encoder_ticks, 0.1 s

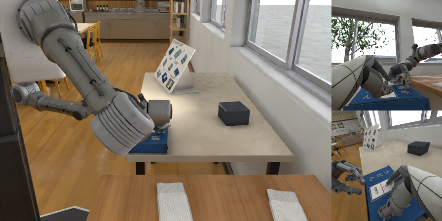R joints 17 64 -63 129 44 -25 59, 399 -135 65, -33 59 -73, 91 40 -9, 48, tips 11 6 134, 17 93 136, 7 47 80, -10 44 71. L joints -17 19 -51 114 -14 2 46, 358 -68 96, 28 -83 -48, -71 16 -68, 7, tips 16 -33 135, 17 -66 135, 7 -47 80, -11 -43 71. Torso joints 785. Base. Camera 25 -1089 573, 39 83 -39, 90 -43 0
2244,2782,1336,3514,2548,1759,2721,48,11,6,134,17,93,136,7,47,80,-10,44,71,1852,2259,1464,3348,1889,2076,2570,7,16,-33,135,17,-66,135,7,-47,80,-11,-43,71,785,0,0,2048

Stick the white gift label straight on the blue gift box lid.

2249,2779,1334,3509,2552,1752,2724,51,11,6,134,14,101,134,7,47,81,-10,44,71,1856,2295,1469,3415,1861,2030,2562,6,16,-34,135,17,-66,135,6,-47,81,-11,-43,71,784,0,0,2048
